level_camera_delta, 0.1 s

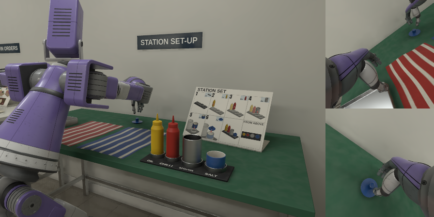R -173 318 1521, 0 100 0, 47 0 89, 42, tips 15 19 124, 24 75 125, 6 75 125, -10 40 66. L -535 239 1455, 0 100 0, -47 0 -88, 70, tips 15 -4 125, 24 -88 126, 6 -89 126, -10 -40 66. Base. Camera 402, 0 19 98, 100 0 0

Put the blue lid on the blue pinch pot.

R500519501500500500496t500503500i500498500m500498500r500500500 L500500500500500500501t500501500i500500500m500500500r500500500 B500500500
